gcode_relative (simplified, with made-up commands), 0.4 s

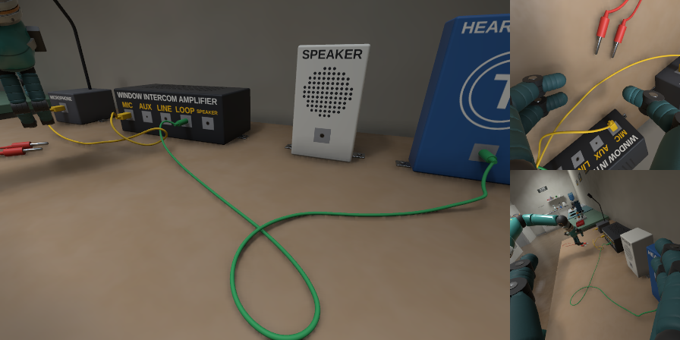R 481 -215 343, 19 98 -7, 94 -20 -29, 126, tips 0 -75 146, 12 74 147, -12 74 147. L 443 555 92, 27 40 -88, 43 77 48, 59, tips 0 38 137, 12 -38 138, -12 -38 138. Base. Head 23 24. Camera 186 36 170, 84 35 -41, 39 -92 0

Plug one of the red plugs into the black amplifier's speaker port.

T2 G91 G1 X-20.8 Y34.9 Z-17.0 A-12.8 B5.9 C-6.8 S58.7
